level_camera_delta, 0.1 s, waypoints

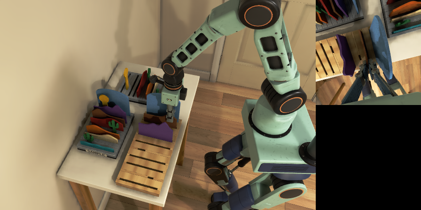R 55 930 743, -1 100 0, 28 0 96, 5. Base. Camera 1823, 0 76 65, 100 0 0

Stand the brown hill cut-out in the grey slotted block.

R500491500500499500495 B500500500
